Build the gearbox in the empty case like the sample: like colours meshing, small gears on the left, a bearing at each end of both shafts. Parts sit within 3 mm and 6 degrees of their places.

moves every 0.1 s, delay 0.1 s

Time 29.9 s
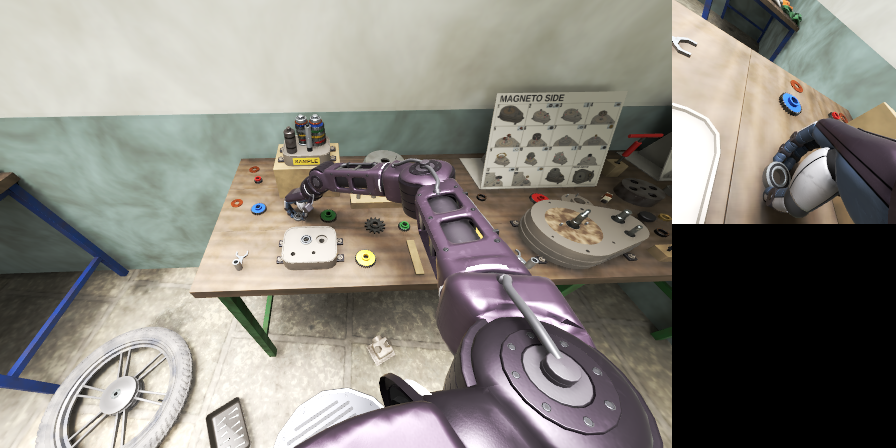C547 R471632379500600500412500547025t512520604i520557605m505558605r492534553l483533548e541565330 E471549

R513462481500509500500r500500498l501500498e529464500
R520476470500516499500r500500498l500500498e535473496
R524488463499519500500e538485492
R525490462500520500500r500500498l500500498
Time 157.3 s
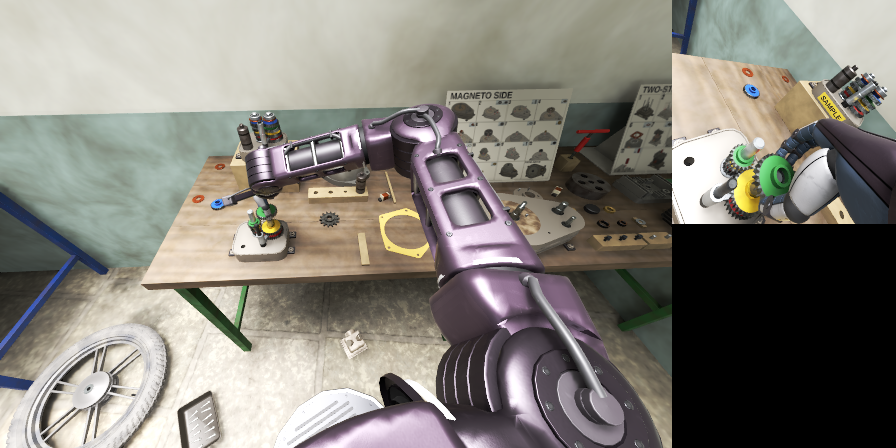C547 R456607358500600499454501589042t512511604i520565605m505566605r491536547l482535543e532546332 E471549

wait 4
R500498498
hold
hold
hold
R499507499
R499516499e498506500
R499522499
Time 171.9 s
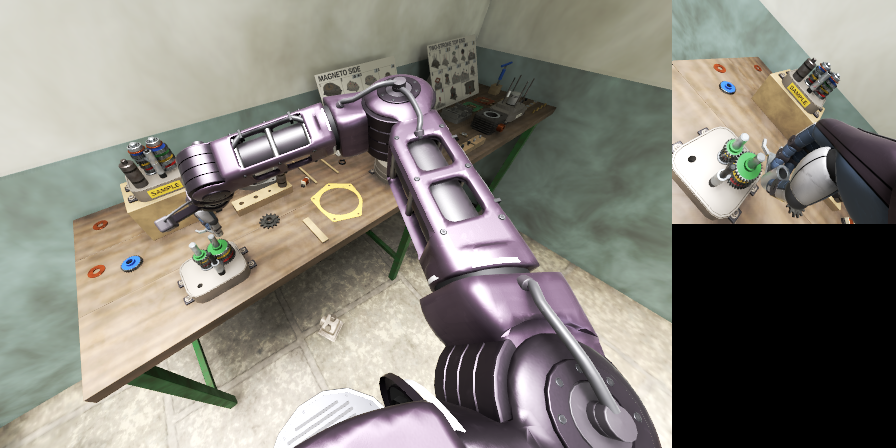C547 R438592332500600500427500568009t513528604i520549605m505550605r491536547l482536542e520536330 E472549

B499508500
hold
hold
hold
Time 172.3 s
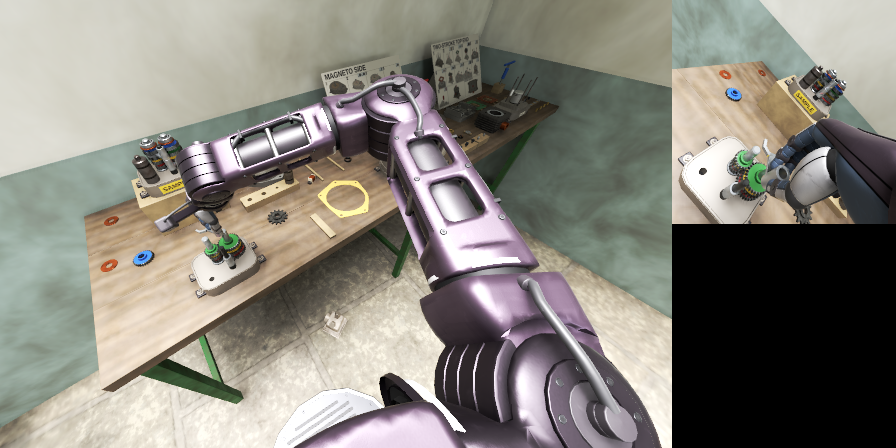C547 R438592332500600500427500568009t513528604i520549605m505550604r491536547l482536542e521536330 E472549

hold
hold
hold
hold
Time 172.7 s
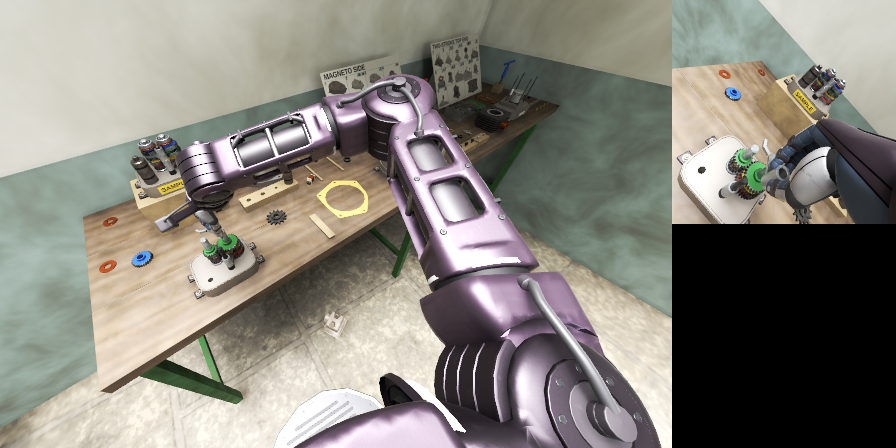C547 R438592332500600500427500568009t513528604i520549605m505550604r491536547l482536542e521536330 E471549

R495512496500501502500
R491523493500503504500
R492525493
R496518496
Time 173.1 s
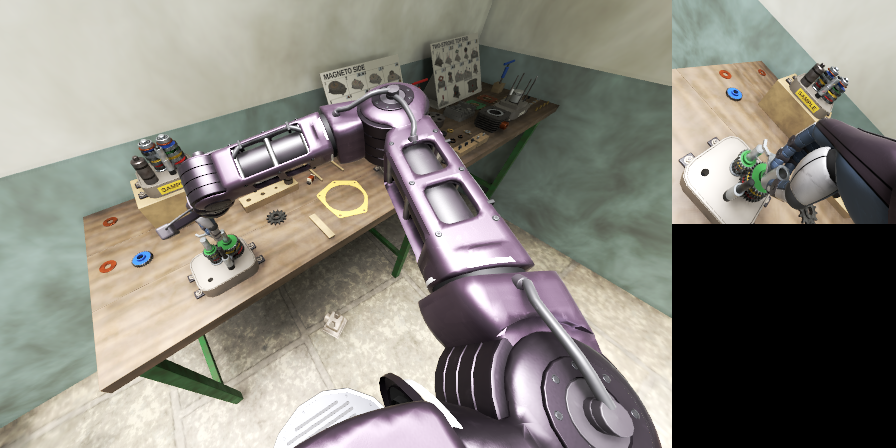C547 R435598330497600500429498570009t513528604i520549605m505550604r491536547l482536542e518541330 E471549

R498513498500500501500
R499512498
R500516499
R500519498
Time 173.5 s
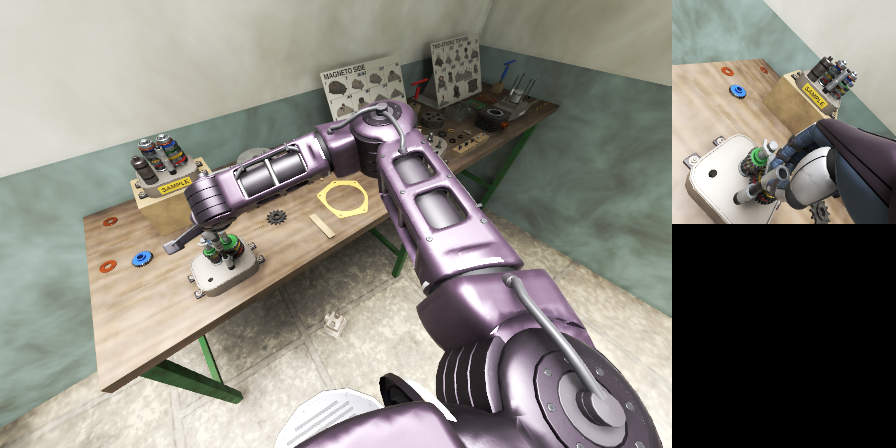C547 R435604330496600500429497570009t513528604i520549605m505550604r491536547l482536542e517545331 E471549

R500513498
hold
hold
hold
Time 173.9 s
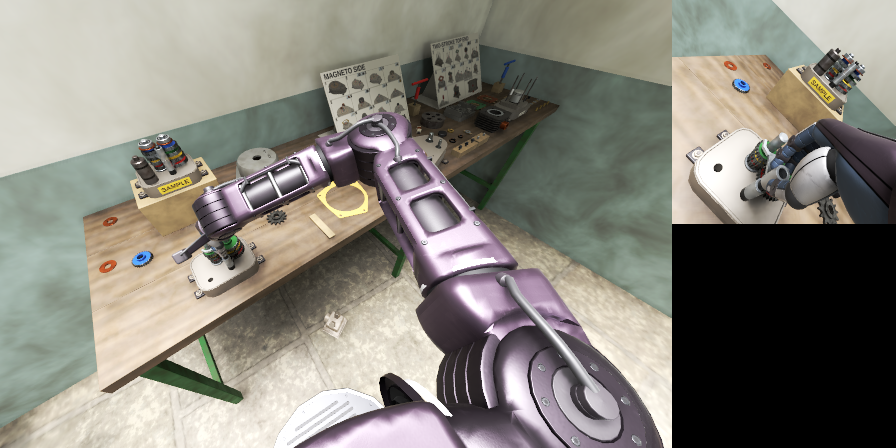C547 R435609330496600500429497570009t513528604i520549605m505550604r491536547l482536542e517548331 E471549

hold
R499502499500501500500e497497499
R499506499e496499499
R499508499e499503500
R500508499e498508500
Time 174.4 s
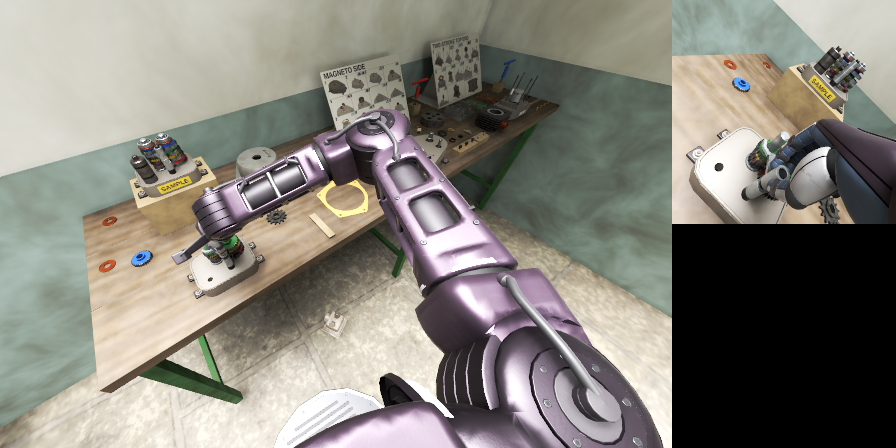C547 R435610330496600500429497571009t513528604i520549605m505550604r491536547l482536542e517548330 E471549

R500505499e499506500
hold
Rt500513495m500494497
hold
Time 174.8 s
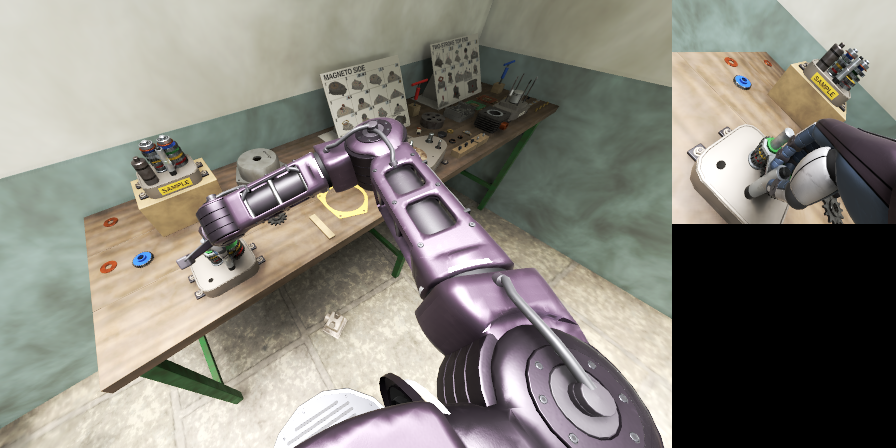C547 R435612330496600500429497571009t513528604i520549605m505550604r491536547l482536542e516550331 E471549

hold
Rt500507498i499496499m500497499
Rt501500500i500500501m500499500
Rt500498500i500502500m500502500
Rt500496500i500504499m500504500
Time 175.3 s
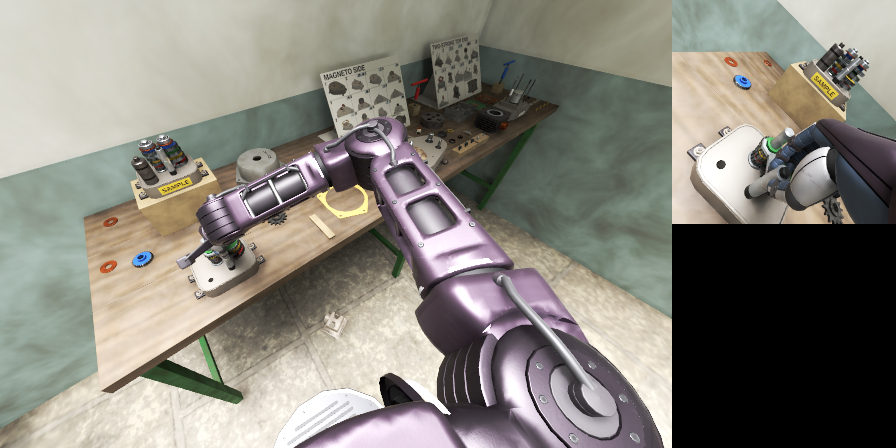C547 R435612330496600500429497571011t513527604i520550606m505551605r491536547l482536542e516550331 E471549

Rt500493500i500509499m500507500r500500501l500499502
Ri500509499m500508500r500498505
Rt500497500i500506500m500504500r500499504l501498505
Ri500501500r500498504l501498505
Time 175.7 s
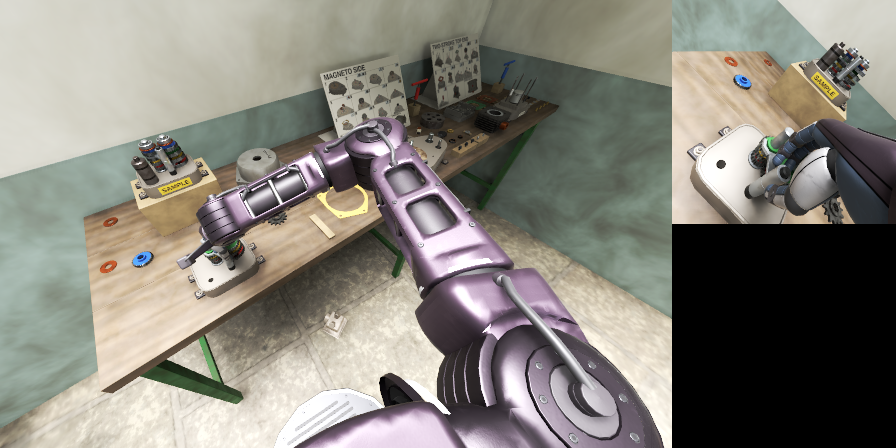C547 R435613330496600500429497571025t513521604i520558605m505558605r491535549l481535544e516550330 E471549

R500497499r500499504
R500491499r500499504l500500502
R499480499r500501503l500500502
R499467498r500500502
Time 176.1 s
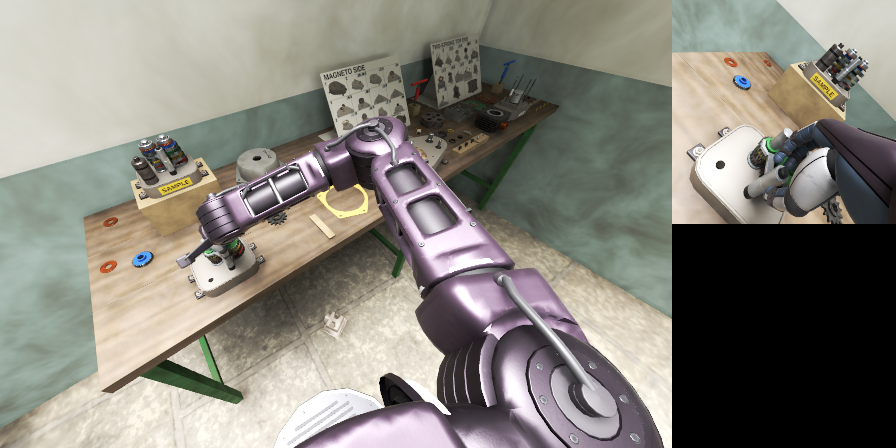C547 R435610330496600500429497571025t512521604i520558605m505559605r491533554l482533549e517548330 E471549

R499468498r500500501
R500481498
hold
hold
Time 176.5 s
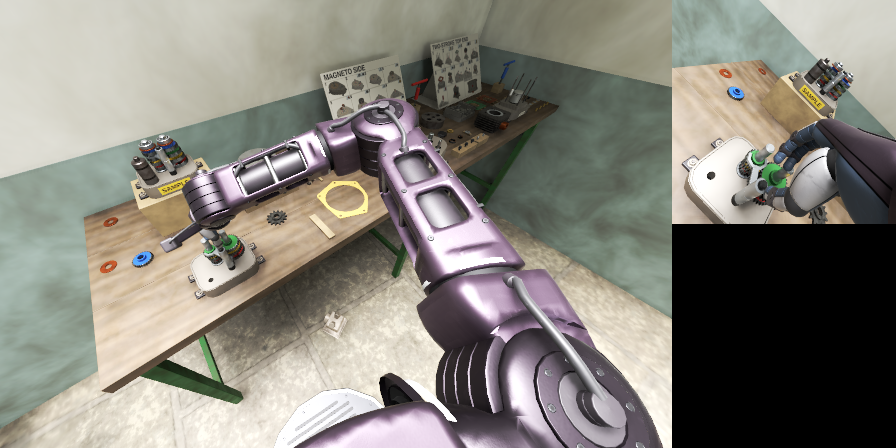C547 R435601330496600500429497571025t512521604i520558605m505559605r492534555l482533550e518543331 E471549

hold
hold
R517499511500503499500e515496502
R534499523500506499500e532495504
R544499530500508499500e541496504
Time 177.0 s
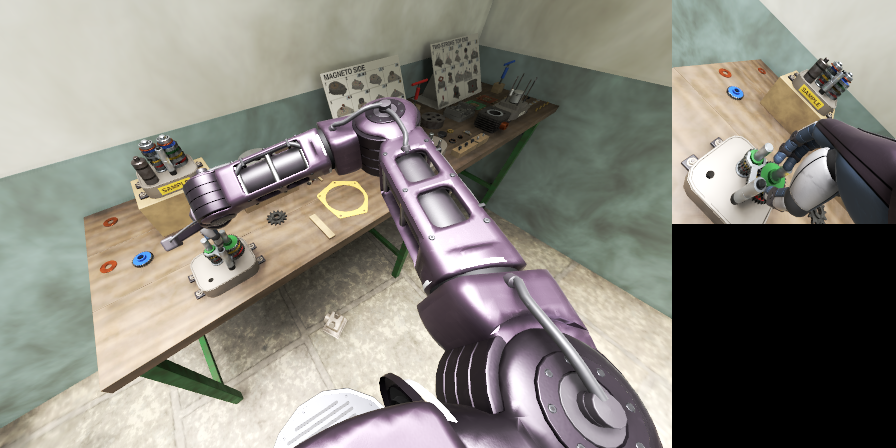C547 R439600333497600500431498573025t512521604i520558605m505559605r492534555l482533550e525541331 E472549

R545500530500508499500e541498502
R544499529500508499500
R543499529500508499500
R543499529500508498500
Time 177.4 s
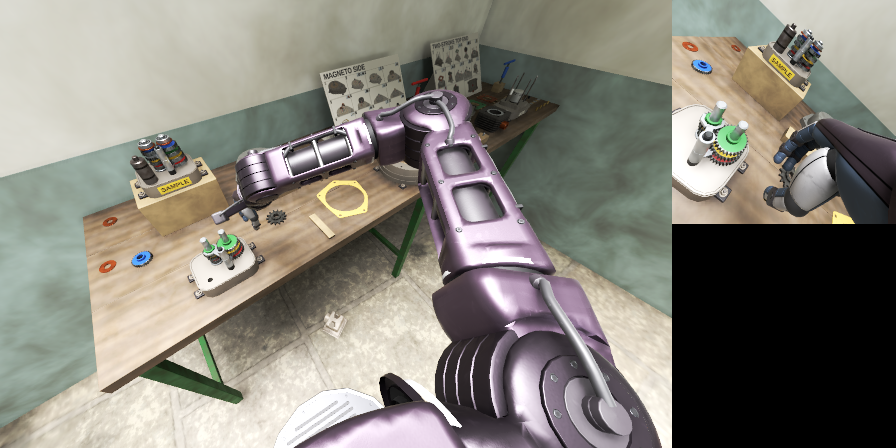C547 R457600345497600500440498580025t512521604i520558605m505559605r492534555l482533550e541541331 E471549

R543500530500508498500
R543500530500508499500e534500493
R543500530500508499500e532500492
R543498530501508499500e530501491
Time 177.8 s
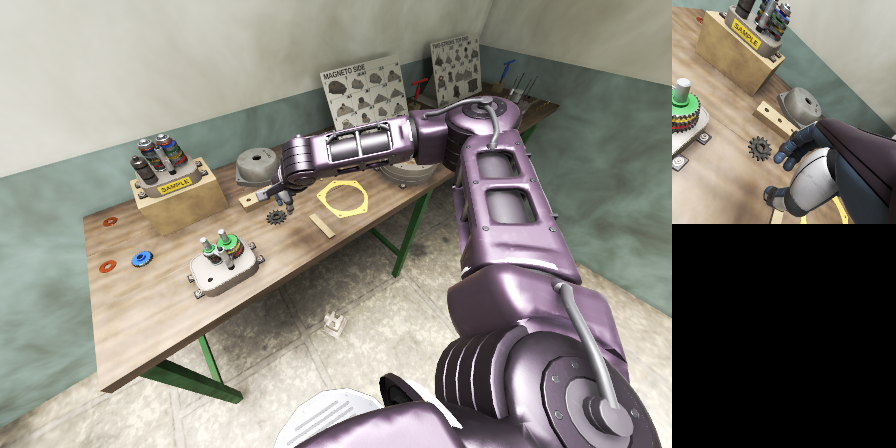C547 R475600358499600500449500586025t512521604i520558605m505559605r492534555l482533550e555542329 E471549

R541499528501508499500e526501491
R526499517500505499500e516501494
R510499506
hold
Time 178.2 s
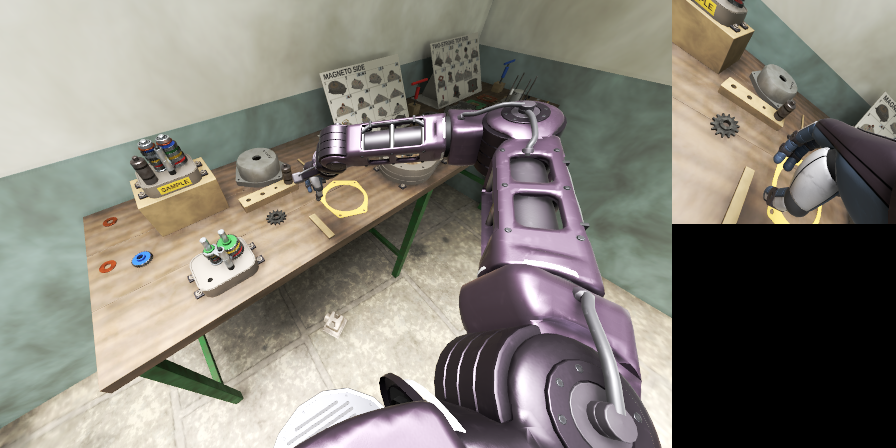C547 R488600368500600500457500590025t512521604i520558605m505559605r492534555l482533550e562542326 E471549

hold
hold
B501499502
B502498509
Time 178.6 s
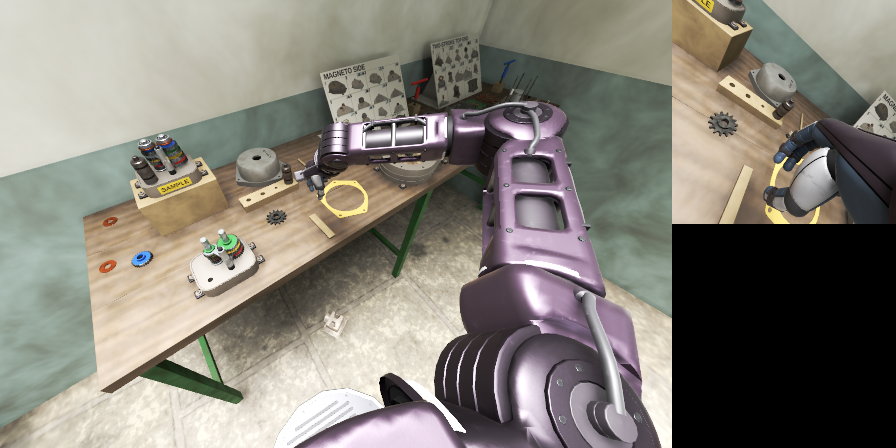C547 R488600368500600500457500590025t512521604i520558605m505559605r492534555l482533550e562542326 E471549

B504496518
B506494528
B508492537
B510491545
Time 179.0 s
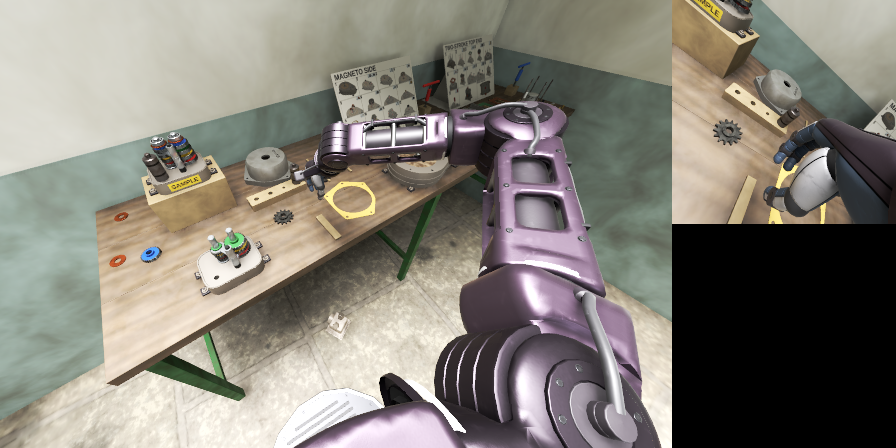C547 R488600368500600500457500590025t512521604i520558605m505559605r492534555l482533550e561542328 E471549

B512490553
B514488559
B515487565
B516486570
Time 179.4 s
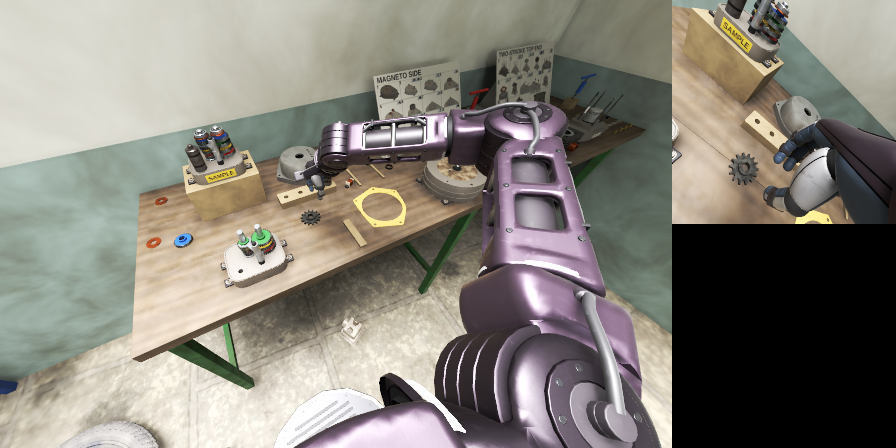C547 R488600368500600500457500590025t512521604i520558605m505559605r492534555l482533550e560542329 E471549

B517485575
B518484578
B519484579
B519484581
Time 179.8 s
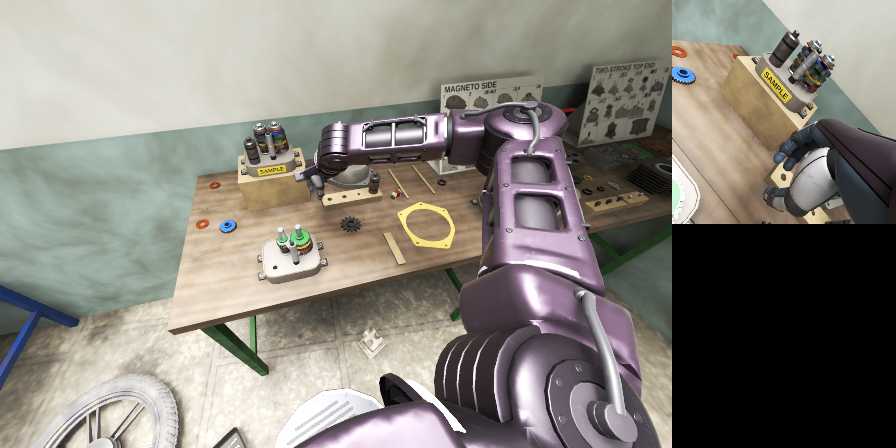C547 R488600368500600500457500590025t512521604i520558605m505559605r492534555l482533550e559542330 E471549

B519485579
B519485580
B517485575
B516486572
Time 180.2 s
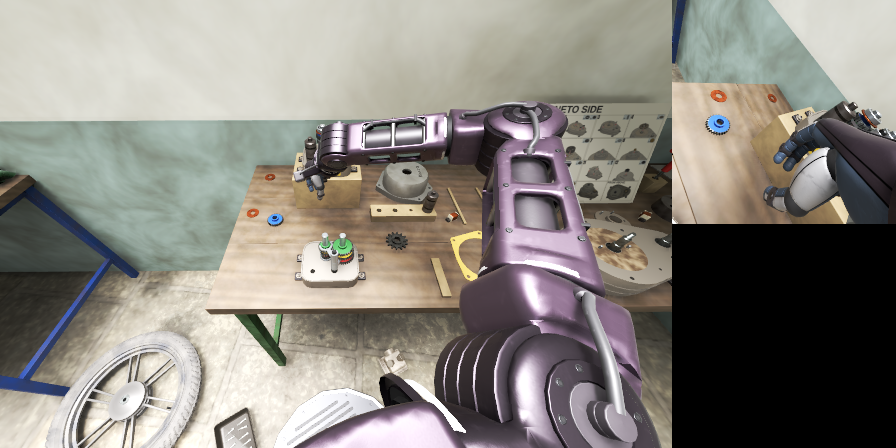C547 R488600368500600500457500590025t512521604i520558605m505559605r492534555l482533550e559542329 E471549

B515487566
B514488562
B513489554
B511490546
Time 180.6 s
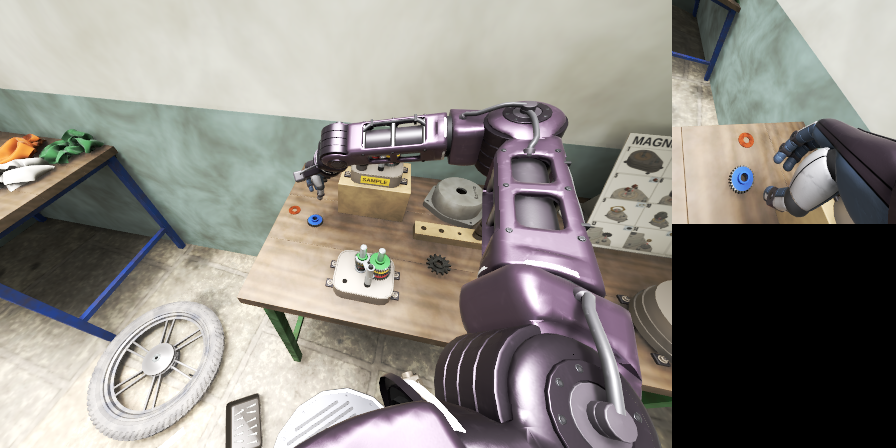C547 R488600368500600500457500590025t512521604i520558605m505559605r492534555l482533550e560542328 E471549

B509492538
B506494529
B504496520
B502498511
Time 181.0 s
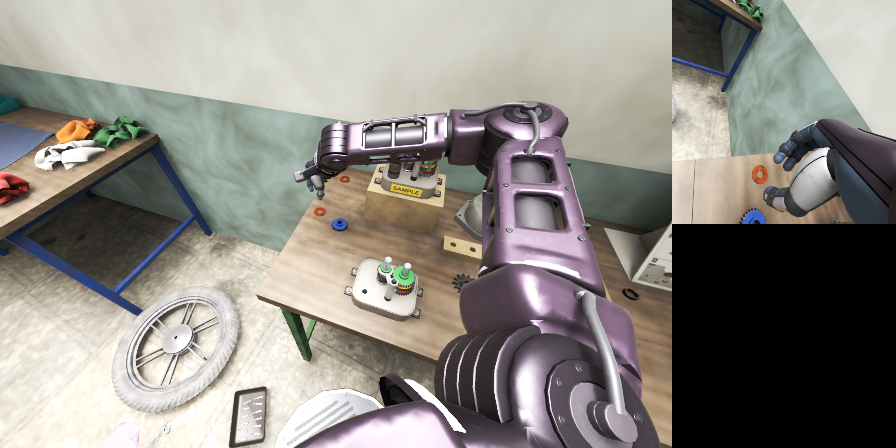C547 R488600367500600500457500590025t512521604i520558605m505559605r492534555l482533550e562542326 E471549

hold
hold
hold
R513489510500507500500
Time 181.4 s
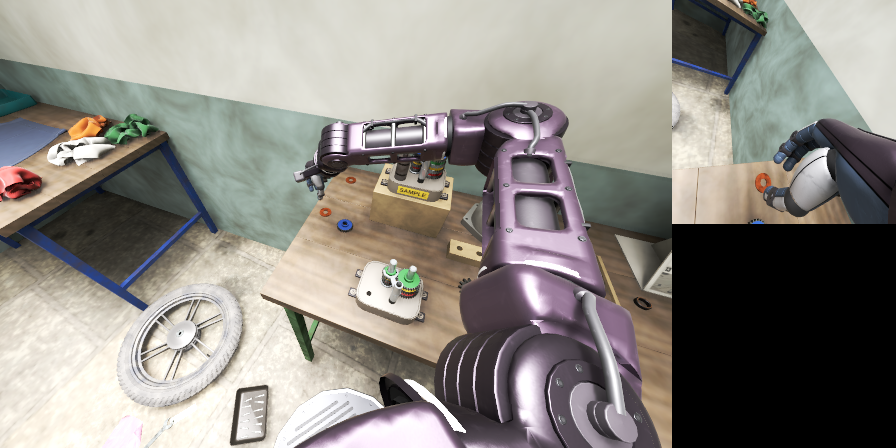C547 R488600368500600500457500590025t512521604i520558605m505559605r492534555l482533550e562542326 E471549

R526479522500514500500
R534473528500518500500
R534474528500519500500
R532474527500519500500
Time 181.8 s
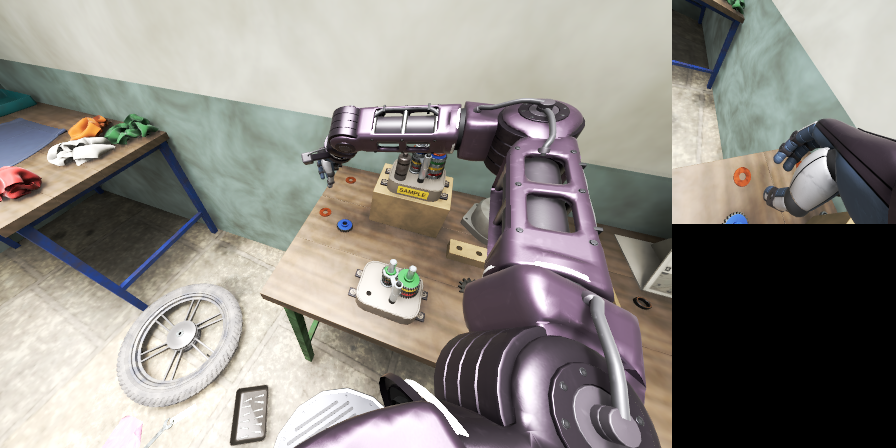C547 R499592376500600500474500597025t512521604i520558605m505559605r492534555l482533550e566540324 E471549

R532474528500518499500e502489497
R533474528501518499500
R533474527501518499500
R533474528501519500500
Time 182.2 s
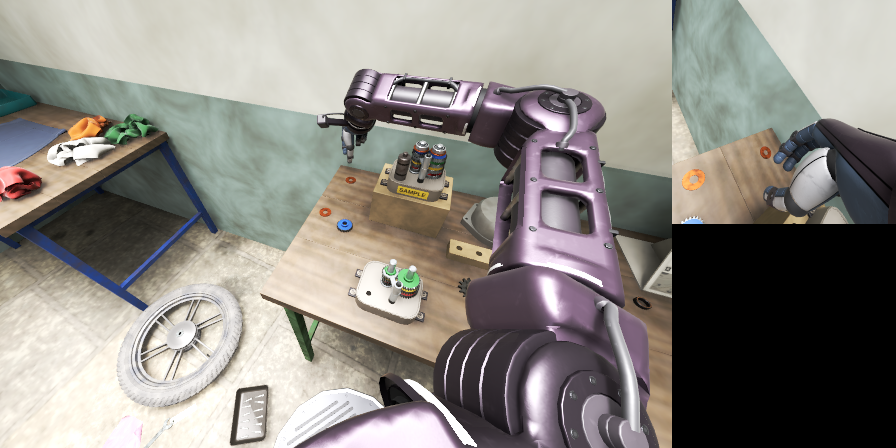C547 R512582388500600500500500600025t512521604i520558605m505559605r492534555l482533550e567536323 E471549

R532474527500518500500e491486501
R532474527500518500500e487484502
R532473527501518499500e484487503
R533474527501518499500e479488505
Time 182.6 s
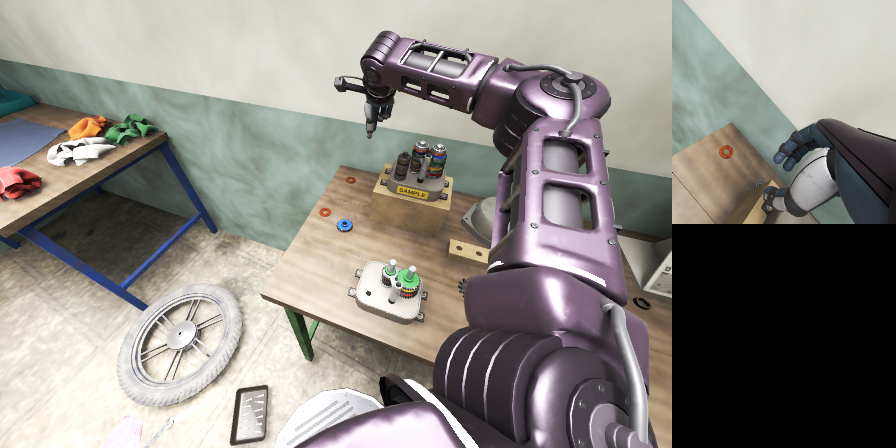C547 R526571400499600499526501597025t512521604i520558605m505559605r492534555l482533550e562531324 E471549

R531475526501517499500e473488507
R519484516501511499500
R507493506
R500499499500501500500
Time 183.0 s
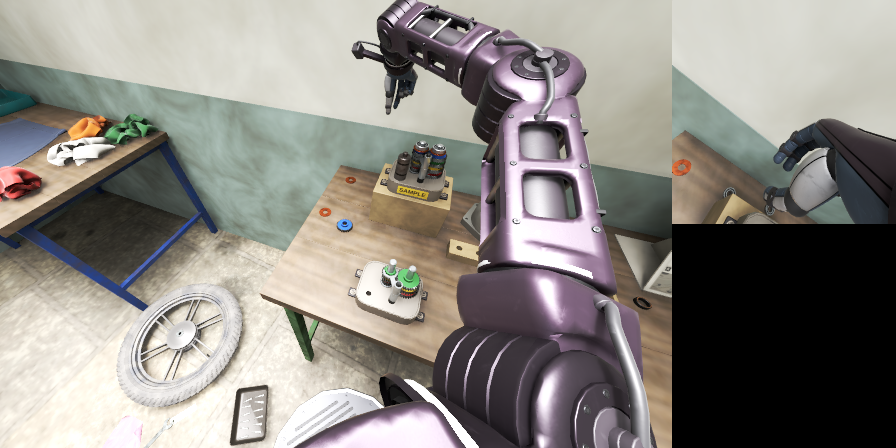C547 R536563409500600500544500590025t512521604i520558605m505559605r492534555l482533550e554528325 E471549

R499499498
hold
hold
hold
R498499497501492499500
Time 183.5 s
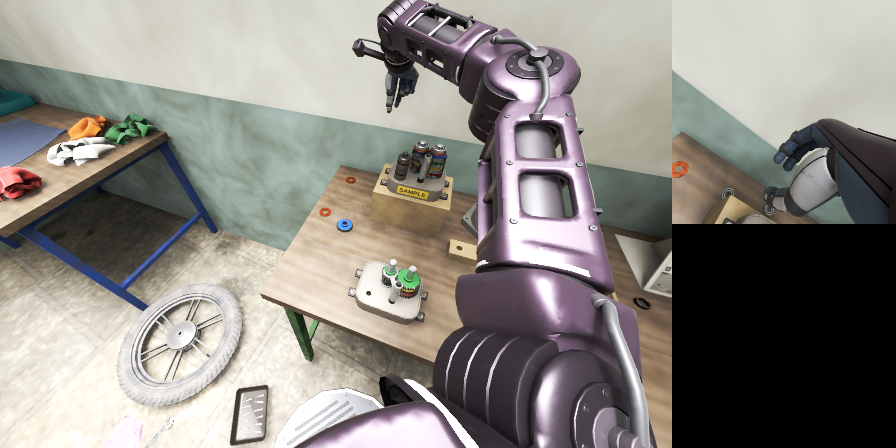C547 R536563409500600500544501590025t512521604i520558605m505559605r492534555l482533550e554528326 E471549

R495499495501484500500
R495499493500480500500
R494499492500479500500
R494499493500480500500
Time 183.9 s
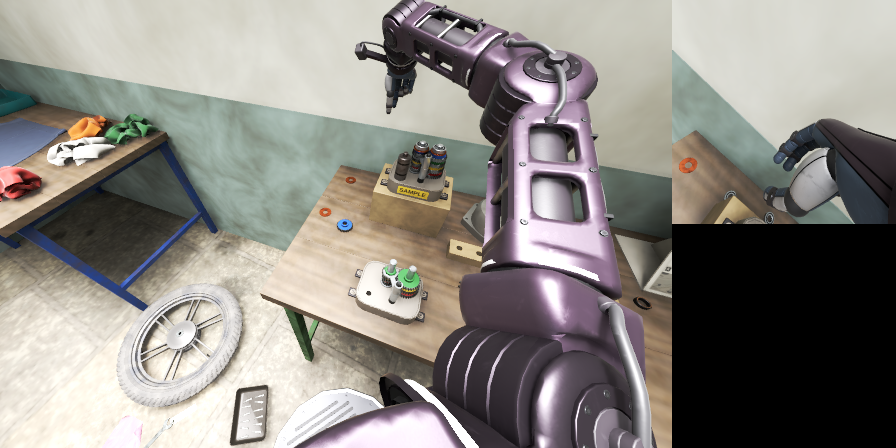C547 R535563407500600500524500597025t512521604i520558605m505559605r492534555l482533550e560529324 E471549

R494499493500480500500
R494499493500480500500
R493499493500479500500
R494499493500480500500e507502498
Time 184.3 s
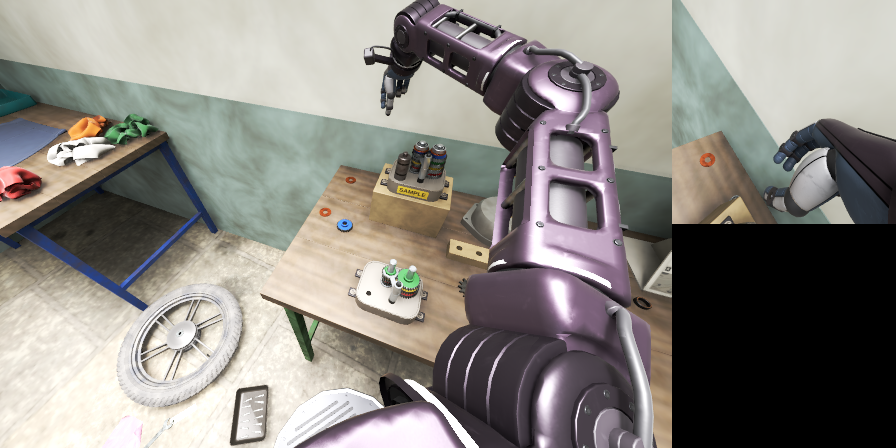C547 R532563405500600500496500600025t512521604i520558605m505559605r492534555l482533550e565531322 E471549

R494499494500480500500e506502497
R494499493500480500500e505503499
R494500493500480501500e504505500
R494500493500479500500
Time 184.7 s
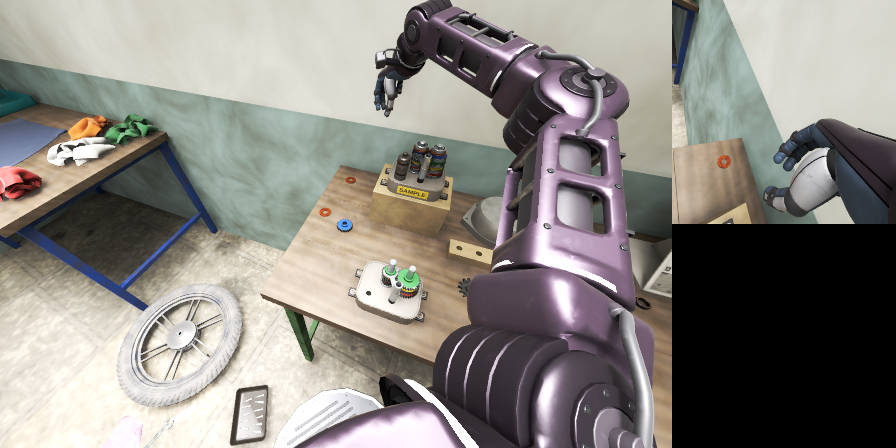C547 R530563403501600500468500595025t512521604i520558605m505559605r492534555l482533550e567532322 E471549

R494499494500479500500
R493499493500480500500
R494500493500481500500
R496499495500487500500
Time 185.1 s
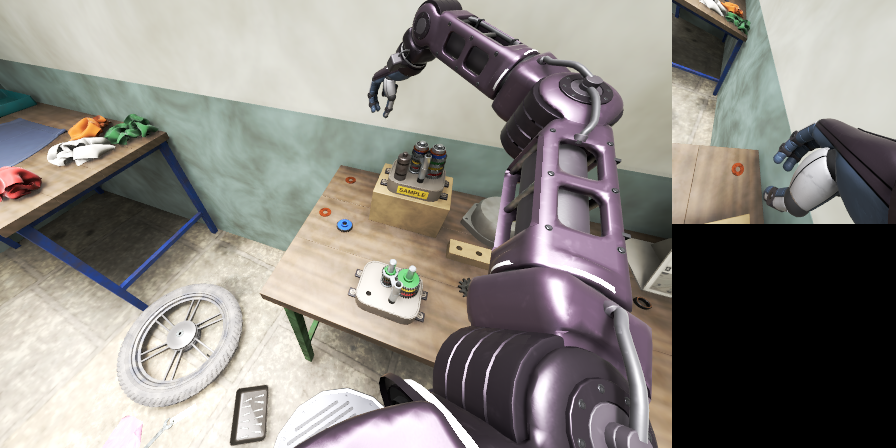C547 R527563401500600500442500582025t512521604i520558605m505559605r492534555l482533550e567534322 E471549

hold
hold
hold
B498499499
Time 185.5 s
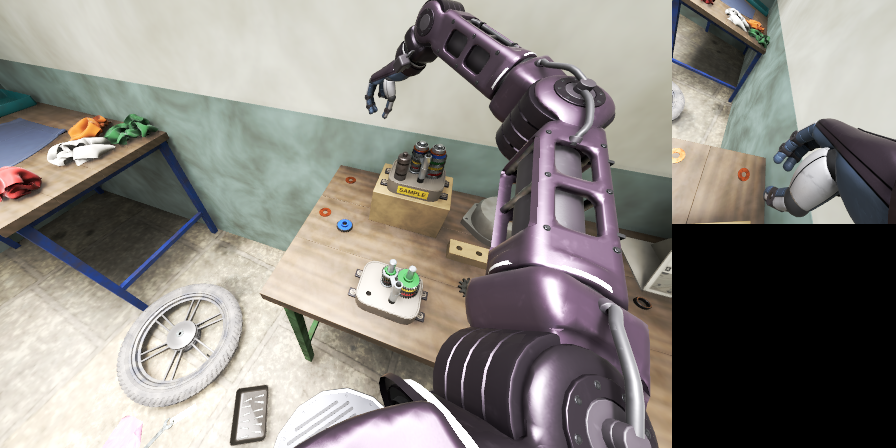C547 R527563400500600500436500577025t512521604i520558605m505559605r492534555l482533550e566534323 E471549

B491495494
B481489487
B471484479
B462480473
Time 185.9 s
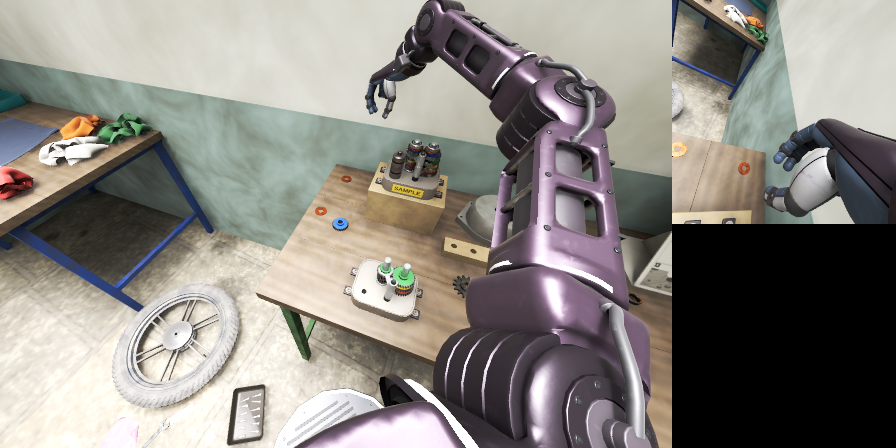C547 R528564400501600500436500577025t512521604i520558605m505559605r492534555l482533550e571534320 E472549

B454476467
B449474464
B445472461
B442470459
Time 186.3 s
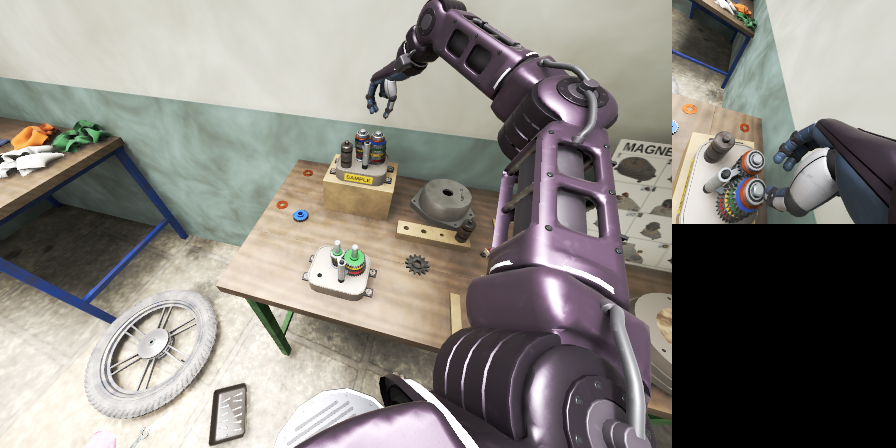C547 R527563400500600500436500577025t512521604i520558605m505559605r492534555l482533550e571534319 E471549

B442470458
B443471459
B445473461
B451475465
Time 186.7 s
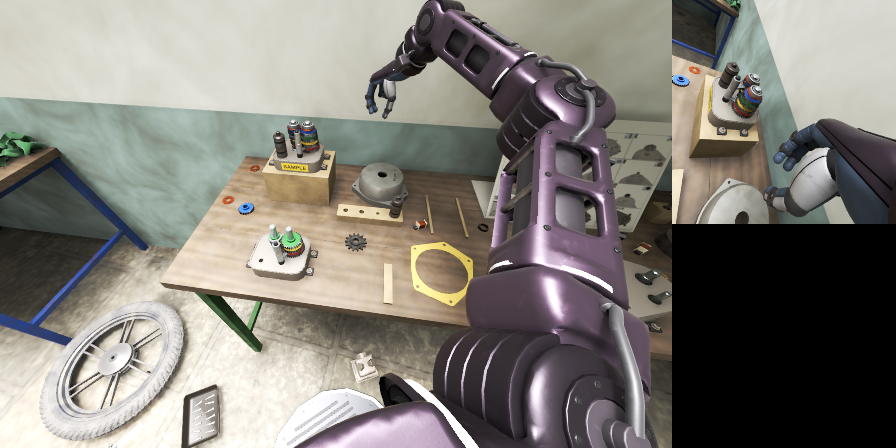C547 R527563400500600500436500577025t512521604i520558605m505559605r492534555l482533550e570534320 E471549

B458478470
B466482475
B474487482
B483491488
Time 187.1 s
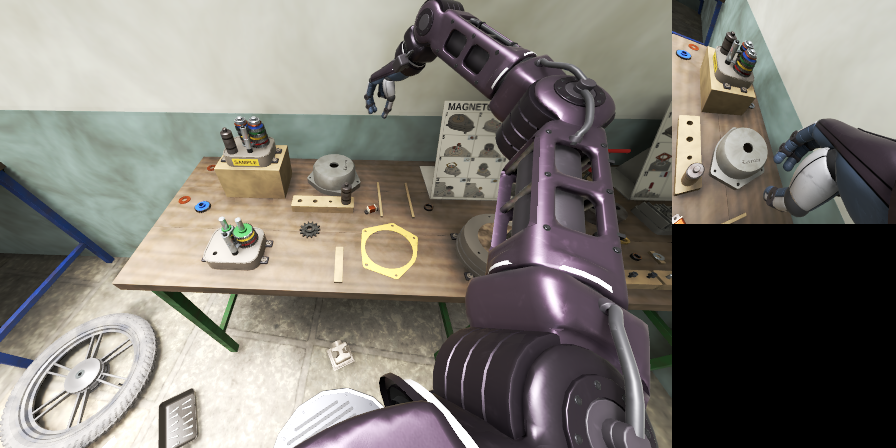C547 R527563400500600500436500577025t512521604i520558605m505559605r492534555l482533550e567534322 E471549

B494496495
B497494495
B494487491
B489477483
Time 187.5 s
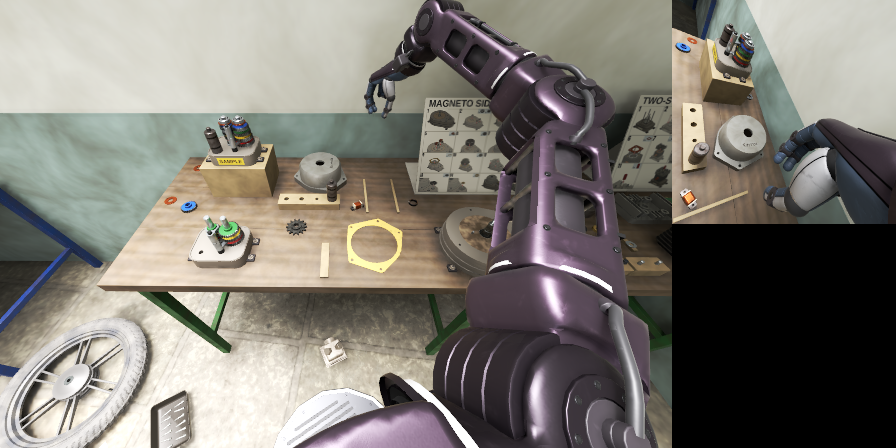C547 R527563400501600500436500577025t512521604i520558605m505559605r492534555l482533550e569534323 E472549

B484468476
B480460470
B476453465
B474450462
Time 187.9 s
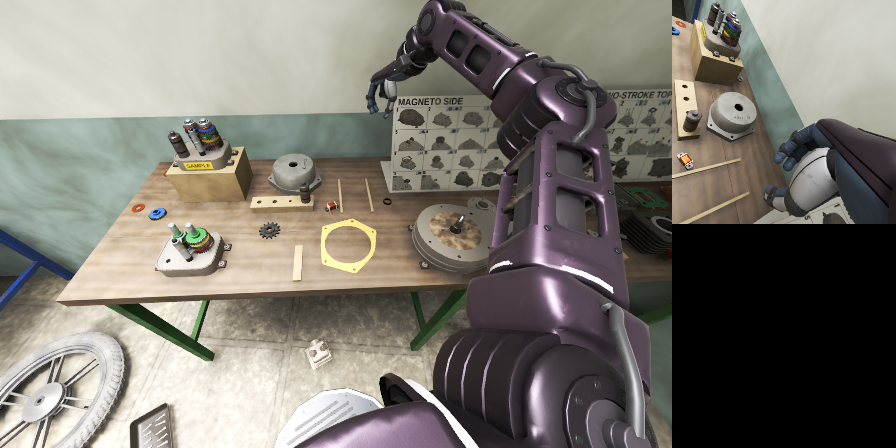C547 R528563400500600500436500577025t512521604i520558605m505559605r492534555l482533550e571534322 E472549

B472446459
B472445458
B472446458
B473448460
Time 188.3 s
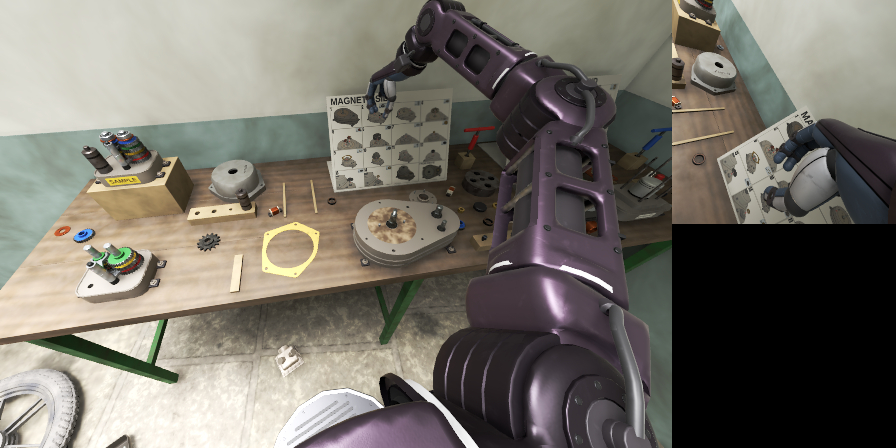C547 R527564400500600500436500577025t512521604i520558605m505559605r492534555l482533550e571534322 E471549

B475451463
B478457467
B482464472
B486472479
